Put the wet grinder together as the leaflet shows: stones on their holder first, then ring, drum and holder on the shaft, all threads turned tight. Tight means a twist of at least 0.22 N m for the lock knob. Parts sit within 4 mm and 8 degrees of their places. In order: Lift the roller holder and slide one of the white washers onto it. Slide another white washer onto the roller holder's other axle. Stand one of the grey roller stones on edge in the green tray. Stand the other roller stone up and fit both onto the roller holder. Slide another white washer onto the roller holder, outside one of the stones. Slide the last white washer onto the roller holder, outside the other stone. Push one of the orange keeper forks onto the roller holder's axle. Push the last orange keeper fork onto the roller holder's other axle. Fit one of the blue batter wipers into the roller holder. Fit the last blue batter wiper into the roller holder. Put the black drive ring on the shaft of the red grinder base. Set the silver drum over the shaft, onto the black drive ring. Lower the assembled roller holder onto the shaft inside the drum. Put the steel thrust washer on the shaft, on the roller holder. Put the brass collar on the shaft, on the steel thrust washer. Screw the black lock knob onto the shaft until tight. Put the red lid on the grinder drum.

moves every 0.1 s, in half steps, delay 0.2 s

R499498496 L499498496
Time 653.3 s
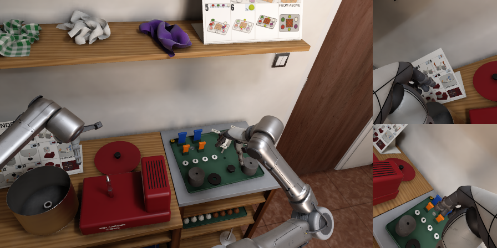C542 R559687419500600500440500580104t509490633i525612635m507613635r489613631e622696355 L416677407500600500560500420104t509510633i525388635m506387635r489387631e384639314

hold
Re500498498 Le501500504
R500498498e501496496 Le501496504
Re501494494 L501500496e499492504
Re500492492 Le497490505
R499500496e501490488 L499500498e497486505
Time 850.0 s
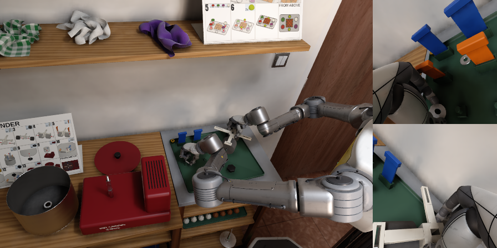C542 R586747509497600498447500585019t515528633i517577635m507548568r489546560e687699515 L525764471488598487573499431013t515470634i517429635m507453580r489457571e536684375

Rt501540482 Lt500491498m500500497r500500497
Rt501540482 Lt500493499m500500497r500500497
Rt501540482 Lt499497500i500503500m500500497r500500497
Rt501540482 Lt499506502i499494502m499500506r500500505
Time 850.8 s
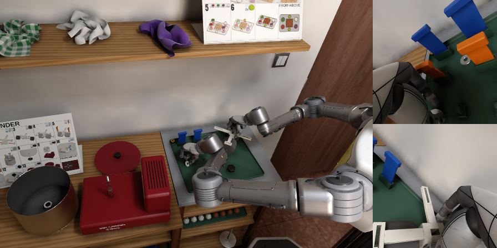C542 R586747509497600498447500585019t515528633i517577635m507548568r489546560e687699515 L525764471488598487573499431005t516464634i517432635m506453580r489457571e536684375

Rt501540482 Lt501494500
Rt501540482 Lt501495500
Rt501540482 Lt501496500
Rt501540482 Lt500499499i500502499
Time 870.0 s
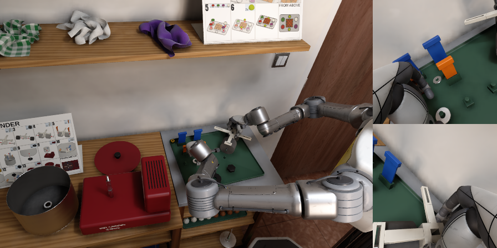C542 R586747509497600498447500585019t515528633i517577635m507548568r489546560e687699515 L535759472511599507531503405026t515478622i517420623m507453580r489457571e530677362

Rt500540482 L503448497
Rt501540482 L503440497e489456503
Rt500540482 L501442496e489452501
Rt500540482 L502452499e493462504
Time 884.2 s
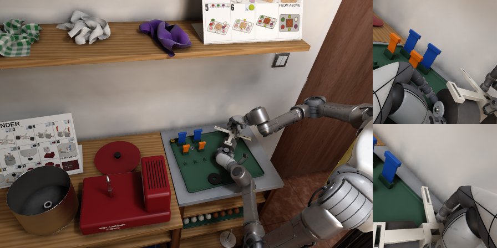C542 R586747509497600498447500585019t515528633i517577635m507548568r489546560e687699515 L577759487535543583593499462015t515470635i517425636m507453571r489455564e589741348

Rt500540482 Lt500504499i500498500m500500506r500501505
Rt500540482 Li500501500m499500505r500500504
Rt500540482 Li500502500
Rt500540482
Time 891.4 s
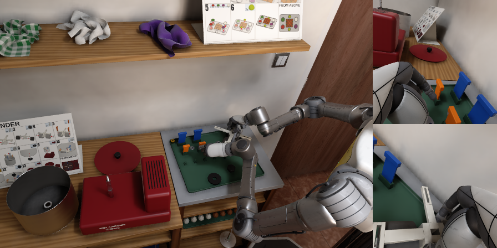C542 R586747509497600498447500585019t515528633i517577635m507548568r489546560e687699515 L547745481478567571595500531031t513482634i516417635m507453580r489456571e582735368

Rt500540482
Rt500540482
Rt500540482
Rt500540482 L500498500
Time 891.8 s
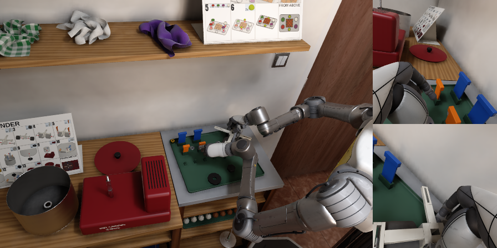C542 R586747509497600498447500585019t515528633i517577635m507548568r489546560e687699515 L547745481478567571595500531031t513482634i516417635m507453580r489456571e582735368

Rt500540482 L499500504
Rt500540482 L497504512
Rt500540482 L496508517
Rt500540482 L492510523
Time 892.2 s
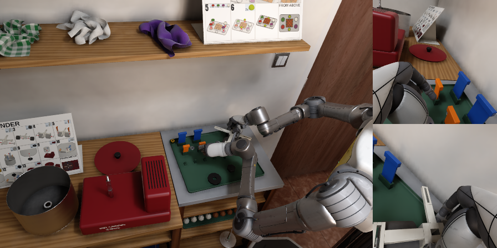C542 R586747509497600498447500585019t515528633i517577635m507548568r489546560e687699515 L547746482477567571595500531031t513482634i516417635m507453580r489456571e582734370

Rt500540482 L492510525
Rt500540482 L492510523
Rt500540482 L493510521500502502500t501497500i500501500
Rt500540482 L494506515t501493500i500505500e490488516
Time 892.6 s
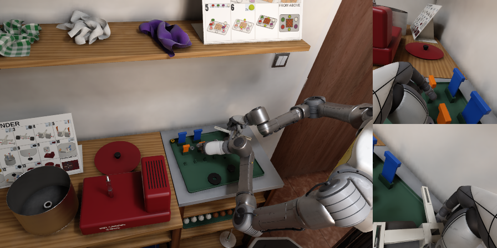C542 R586747509497600498447500585019t515528633i517577635m507548568r489546560e687699515 L545749488477567571595500531031t513482634i516417635m507453580r489456571e582733375

Rt500540482 L496504509
Rt500540482 Lt501495500i500505500
Rt500540482 Lt501495500i500505500
Rt500540482 Li500505500
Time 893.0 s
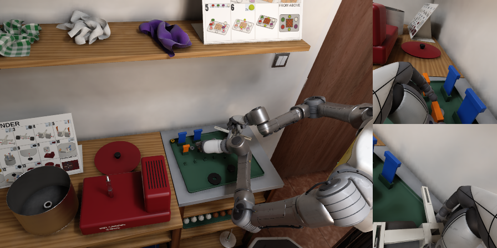C542 R586747509497600498447500585019t515528633i517577635m507548568r489546560e687699515 L544751491478567571595501530021t514475634i516422636m507453580r489456571e581731377

Rt500540482 Lt501495500i500505500
Rt500540482 Lt500497499i500504499
Rt500540482 Lt501489497i501511497m500500498r500500498
Rt500540482 Lt501482495i502518495m500500496r500500497
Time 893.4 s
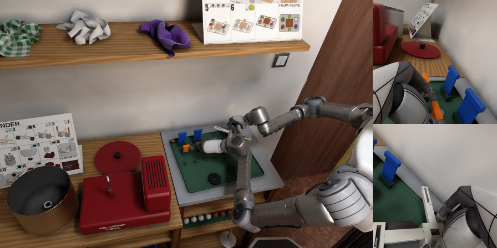C542 R586747509497600498447500585019t515528633i517577635m507548568r489546560e687699515 L544751491478567571595500530018t515473635i516424636m507453580r489456571e581731377

Rt500540482 Lt502480494i503519494r500500497
Rt500540482 Lt502480495i503520495m500500497r500500497
Rt500540482 Lt502480495m500500497r500500497
Rt500540482 Lt501480495m500500497r500500497
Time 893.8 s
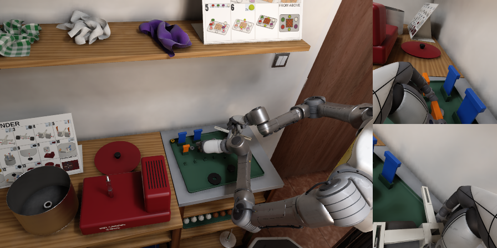C542 R586747509497600498447500585019t515528633i517577635m507548568r489546560e687699515 L544751491478567571595500530016t515472634i517426635m507453575r489456567e581731377

Rt500540482 Lt502480494m500500497r500500497
Rt500540482 L501490496t502480494m500500497r500499497
Rt500540482 L503480497t502480494m500500497r500499497
Rt500540482 L506462493502506500500t501480494i502520494m500500497r500499497
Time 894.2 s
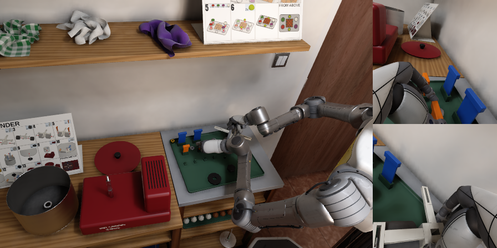C542 R586747509497600498447500585019t515528633i517577635m507548568r489546560e687699515 L544750491478567571595500530016t515472634i517425636m507453571r489456564e581731377

Rt500540482 L511444490503514503500t501481495m500499497r500499498
Rt500540482 L525432482504526507500t501481495r500499498e467494467
Rt500540482 L539426475505536512500t502481494m500499499r500498499e457492450
Rt500540482 L554428475505544512500t502480494e456492445
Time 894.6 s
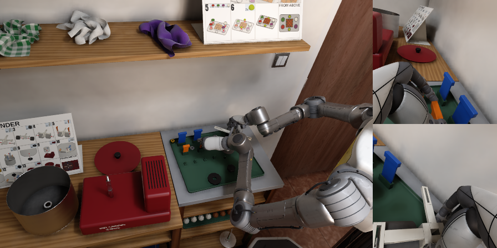C542 R586747509497600498447500585019t515528633i517577635m507548568r489546560e687699515 L548738489485565575599504516017t515472634i516426635m507452568r489454561e577731373

Rt500540482 L566432478503546511500t502480494e457488452
Rt500540482 L576446486499546506500t502480495e460482469
Rt500540482 L580458496494544499500t502480495e463476491
Rt500540482 L575478505487540493500t502480494e467476506
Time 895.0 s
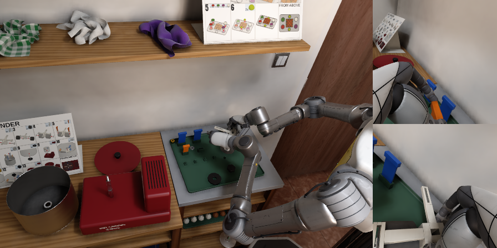C542 R586747509497600498447500585019t515528633i517577635m507548568r489546560e687699515 L563725486506564576598509484017t515472634i516426635m507452568r489453560e569729364

Rt500540482 L565496511485534488500t502480494e473476518
Rt500540482 L547506510486526488500t502480494
Rt500540482 L529508507492518492500t501480494
Rt500540482 L514504502495510495500t501480494
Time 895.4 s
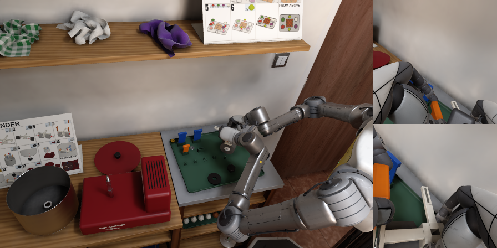C542 R586747509497600498447500585019t515528633i517577635m507548568r489546560e687699515 L575725488527570567593500463017t515472634i516426635m507452568r489453560e564724366

Rt500540482 L504500499t501480494
Rt500540482 Lt501480495
Rt500540482 Lt501480495
Rt500540482 Lt501480494
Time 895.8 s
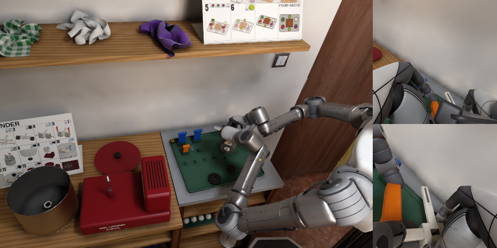C542 R586747509497600498447500585019t515528633i517577635m507548568r489546560e687699515 L577726489530570565592498460017t515472634i516426635m507452568r489453560e563723367

Rt500540482 L503498497501500502500t501480494
Rt500540482 L503500497t501480494
Rt500540482 L503504497501498504500t501480494
Rt500540482 L503508497501498504500t501480494
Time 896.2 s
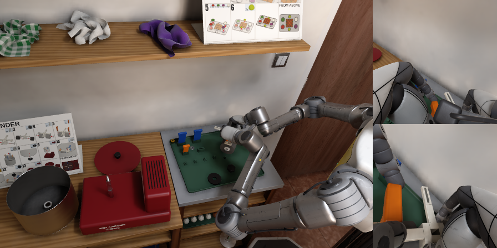C542 R586747509497600498447500585019t515528633i517577635m507548568r489546560e687699515 L577726489529570565592499460017t515472634i516426635m507452568r489453560e563724366

Rt500540482 L503510497501498504500t501480494
Rt500540482 L501512496t501480494
Rt500540482 L501510494t501480494
Rt500540482 L501506494t501480495
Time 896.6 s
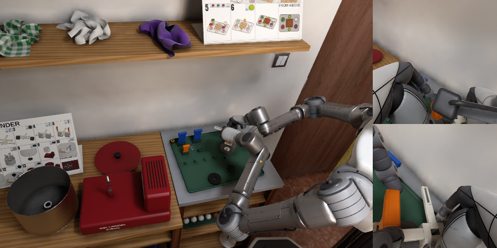C542 R586747509497600498447500585019t515528633i517577635m507548568r489546560e687699515 L577729489526571566592502461017t515472634i516426635m507452568r489453560e565725366

Rt500540482 Lt501480495
Rt500540482 Lt501480494
Rt500540482 Lt501480494
Rt500540482 Lt501480494
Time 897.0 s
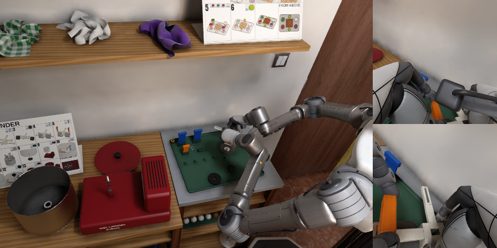C542 R586747509497600498447500585019t515528633i517577635m507548568r489546560e687699515 L577730489526571566592502461017t515472634i516426635m507452568r489453560e565726365

Rt500540482 Lt501480494
Rt500540482 Lt501480494
Rt500540482 L501498496t501480494
Rt500540482 L501506496t501480494
